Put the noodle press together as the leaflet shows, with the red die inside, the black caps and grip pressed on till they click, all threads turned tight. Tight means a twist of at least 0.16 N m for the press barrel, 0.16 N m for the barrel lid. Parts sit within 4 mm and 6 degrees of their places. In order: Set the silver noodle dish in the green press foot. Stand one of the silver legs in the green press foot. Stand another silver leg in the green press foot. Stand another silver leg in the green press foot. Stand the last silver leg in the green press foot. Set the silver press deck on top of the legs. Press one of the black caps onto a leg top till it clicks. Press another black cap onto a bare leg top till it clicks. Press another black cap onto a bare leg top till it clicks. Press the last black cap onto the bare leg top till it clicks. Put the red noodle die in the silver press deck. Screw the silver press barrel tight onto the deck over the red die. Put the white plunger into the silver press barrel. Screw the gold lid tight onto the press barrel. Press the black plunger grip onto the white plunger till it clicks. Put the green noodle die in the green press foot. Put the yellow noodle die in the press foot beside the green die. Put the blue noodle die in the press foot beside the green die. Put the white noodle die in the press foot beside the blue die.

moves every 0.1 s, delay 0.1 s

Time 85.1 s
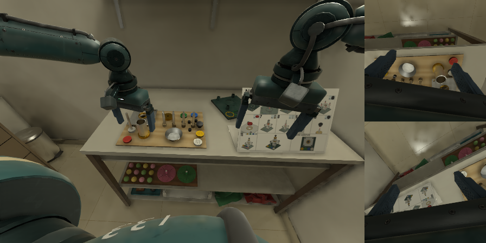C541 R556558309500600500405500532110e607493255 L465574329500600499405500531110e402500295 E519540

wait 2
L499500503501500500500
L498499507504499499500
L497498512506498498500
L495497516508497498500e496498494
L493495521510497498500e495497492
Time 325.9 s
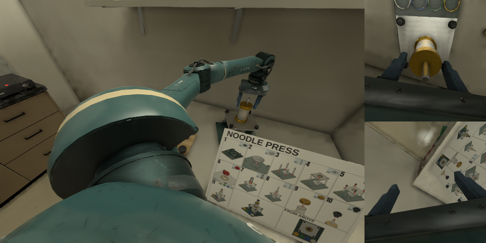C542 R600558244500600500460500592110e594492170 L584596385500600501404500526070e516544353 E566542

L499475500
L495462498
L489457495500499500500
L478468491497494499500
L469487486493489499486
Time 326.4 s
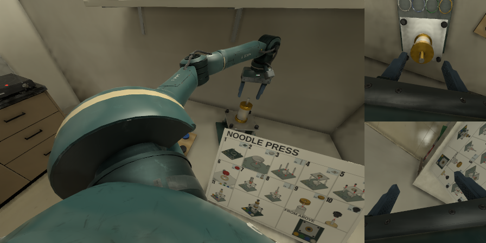C542 R600558244500600500460500592110e594492170 L581580384500600501403500525070e514538354 E566542

L462507483491487499500
L458520482490486499500
L456527481490485499500
L456529480490486499500
L457530480491486499500
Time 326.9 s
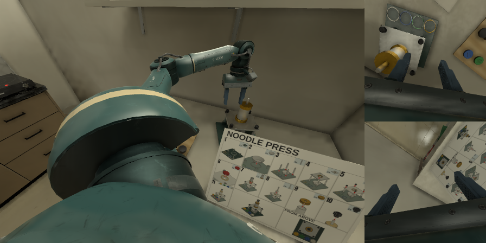C542 R600558244500600500460500592110e594492170 L560586374505599485400504500056e489541359 E566542

L457530480491486499500
L456530480491486499500
L457529481491487499500
L458528481491487499500
L458528481491486499500
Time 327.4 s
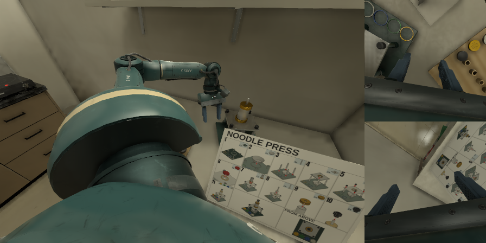C542 R600558244500600500460500592110e594492170 L537602364512595472404505474056e462539355 E566542

L457528482491486498500
L458528482491487498500e469486483
L460529483491486499500e476489485
L464530484491486499500
L469530487493490499500
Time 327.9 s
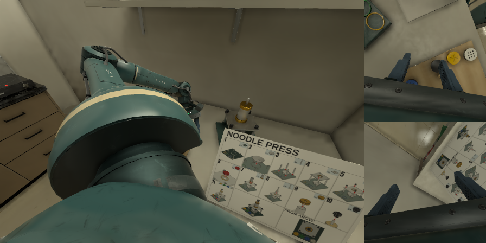C542 R600558244500600500460500592110e594492170 L514618354524589461414501449056e444531346 E566542

L477528491496494499500
L486524495498497500500
L493519497
L498510498
L499503500
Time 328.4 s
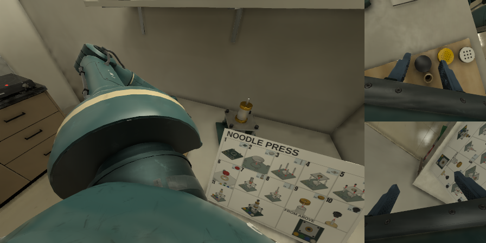C542 R600559244500600500460500592110e594492170 L505630350528586458419498442056e443530345 E566542

L500500500
hold
L501502500
L500509500
L500517500
L500519500
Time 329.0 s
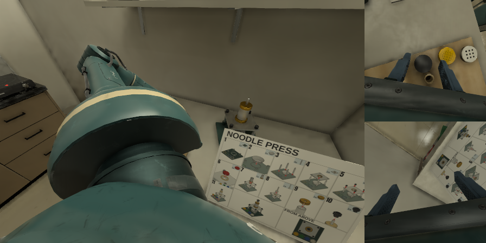C542 R600559244500600500460500592110e594492170 L505633350528587458419498442056e444531346 E566542

L500516501
L500509501
L500503500
hold
L500500500
L500500500501500500460
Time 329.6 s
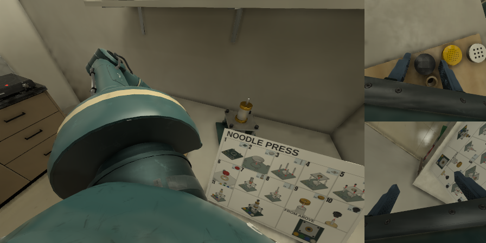C542 R600559244500600500460500592110e594492170 L505639350528587458419498442056e448534349 E566542

L500500500500500500460
L500500500500500500460
L500500500500500500460
L500500500500500500460
hold
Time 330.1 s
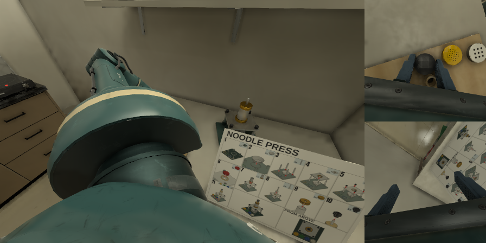C542 R600559244500600500460500592110e594492170 L505639350528587459419498442038e447534349 E566542

hold
hold
L501488500
L502475501
L507463503
L514455505
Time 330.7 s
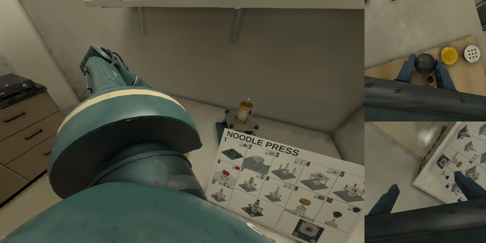C542 R600559244500600500460500592110e594492170 L506632350528587459419498442038e445532347 E566542

L524454510500495500500
L533458514500490500500e497500498
L540465516500488500500e506508505
L544469518500488499500
L545472519500488499500
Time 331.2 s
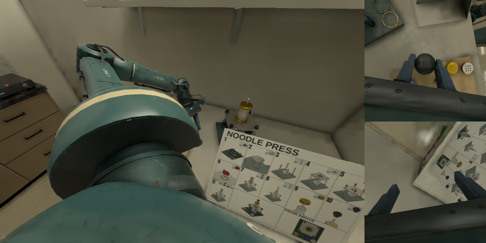C542 R600558244500600500460500592110e594492170 L522610357533587463428498431038e443530345 E566542

L545473519500489500500
L546472519500489500500
L545472520500488499500
L545473520500488499500
L545473519500489500500
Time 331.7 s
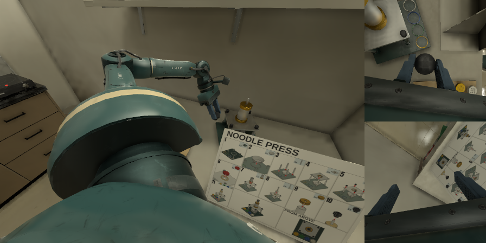C542 R600558244500600500460500592110e594492170 L547595368541587471444499417038e455536352 E566542

L545473519500489500500
L545472519500488500500
L545472519500488500500
L544474519501488500500
L541479518501488500500e541497503
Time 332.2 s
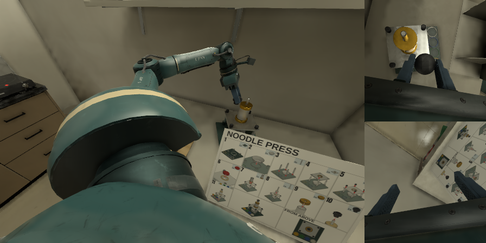C542 R600558244500600500460500592110e594492170 L571580378545587480463498407038e476542358 E566542

L535485516501489499500
L525494512
L515503507500498500500
L507505503
hold
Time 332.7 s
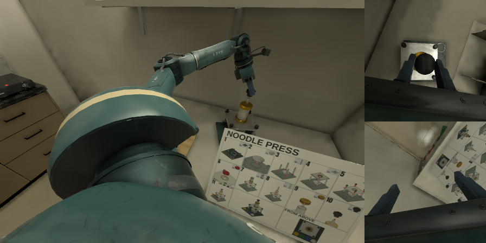C542 R600558244500600500460500592110e594492170 L585576385547587486475498403038e493541359 E566542

hold
hold
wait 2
L500501500
L500503500
L501505501
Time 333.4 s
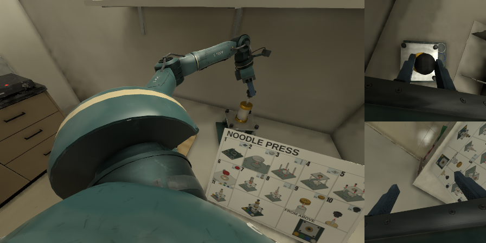C542 R600558244500600500460500592110e594492170 L586576385547587486475499403038e494541359 E566542

L500506500
L500506500
L500505500
L500505500
L500506500
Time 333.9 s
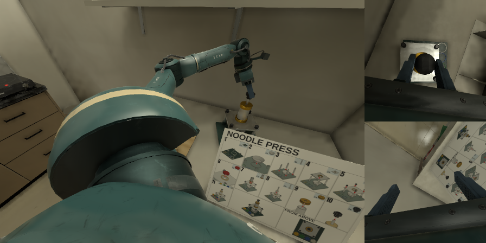C542 R600558244500600500460500592110e594492170 L586579385547587486475499403038e493542359 E566542

L500506500
L500506500
L499506500
L499508500
L499510501
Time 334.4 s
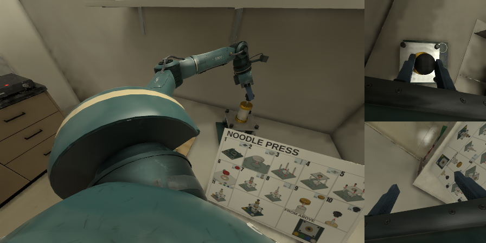C542 R600558244500600500460500592110e595492170 L586581385548587487475499403038e493543359 E566542

L499512501500500501500
L499515501
L499517500
L499519501
L499521501
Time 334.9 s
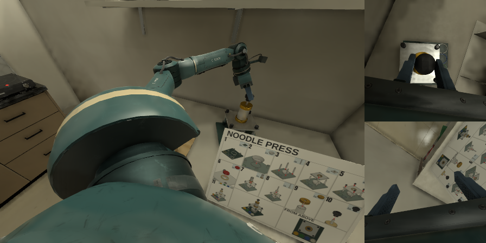C542 R600558244500600500460500592110e595492171 L586581385550586487475500403038e492544359 E566542

L499524501
L499526501
L501503503500500501500
hold
L502503502
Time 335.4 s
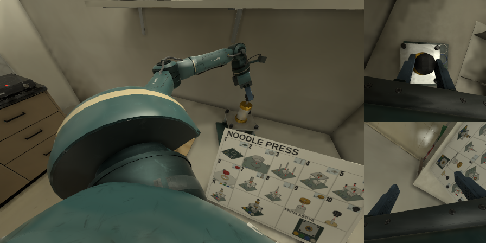C542 R600558244500600500460500592110e594492170 L586581385551585487475500403038e491544359 E566542

L500503500500500500500
hold
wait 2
L500501501
hold
hold
